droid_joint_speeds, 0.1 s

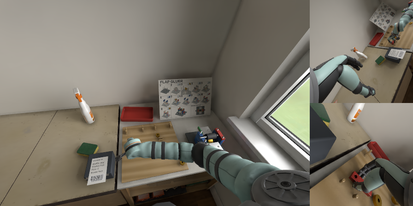R joints 41 22 -61 87 30 -87 102, 484 -54 730, 0 0 -100, 100 -10 0, 17, tips 13 23 105, 17 52 105, 4 53 105. L joints -14 87 44 123 129 -90 26, 358 380 1119, 0 0 -100, -87 50 0, 64, tips 13 -1 104, 17 -78 106, 3 -77 105. Torso joints 264. Base. Head -22 36. Camera 128 -31 1399, 69 -30 -66, -37 -93 4

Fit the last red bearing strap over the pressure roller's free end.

[0.01, 0.01, 0.02, 0.02, 0.03, -0.02, -0.01, 0.99, 0.000, 0.000, 0.000, 0.000, -0.012, -0.012, 0.000, 0.000, 0.000, 0.00, 0.00, 0.00, 0.00, 0.00, 0.00, 0.00, 0.21, 0.000, 0.000, 0.000, 0.000, 0.000, 0.000, 0.000, 0.000, 0.000, 0.000, 0.000, 0.000, 0.00, 0.00, 0.00]
